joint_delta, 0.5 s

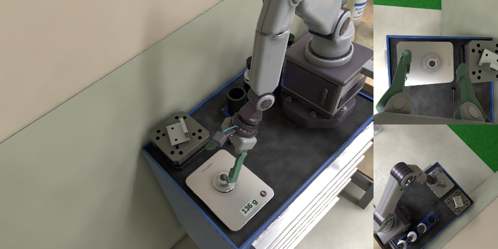R joints -6 41 130 28 -23 -9, 439 5 141, 51 -13 -85, -25 -97 0, 100. Camera 681 325 833, -29 -55 -78, -76 63 -16

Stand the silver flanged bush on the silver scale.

R495462513540522462501
